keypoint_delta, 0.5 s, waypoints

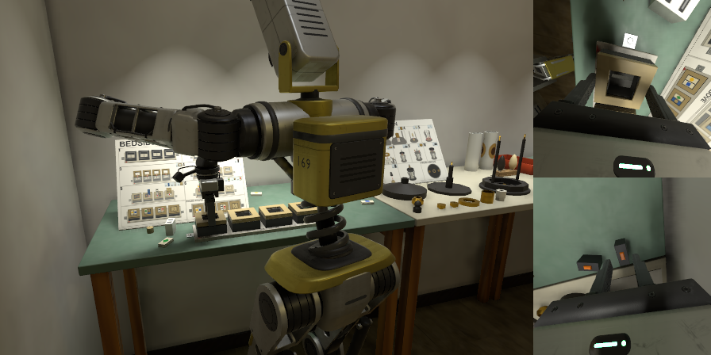R 308 351 1458, 0 100 -1, -20 1 98, 36. L -177 372 955, 0 100 0, -26 0 97, 85. Base. Camera 429, 0 26 97, 100 2 0

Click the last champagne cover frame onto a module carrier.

R500500500 L500514500503499489497499511 B500500500
